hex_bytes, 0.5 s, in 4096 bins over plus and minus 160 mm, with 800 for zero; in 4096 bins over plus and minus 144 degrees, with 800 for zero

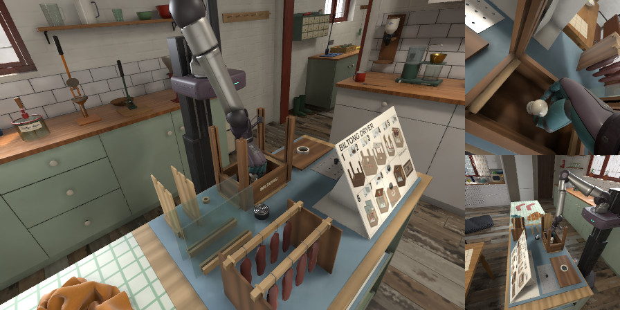R 49 520 732, -14 97 19, 63 23 -74, 20, tips 14 21 124, 15 68 125, 7 44 67, -10 40 59, -21 40 54. Base. Camera 597, -4 51 86, 100 8 0

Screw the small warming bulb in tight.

7D97EF8077FA8D2B72F3580080080080080080080280D7D37FB80B7F27F880C7E3800800800
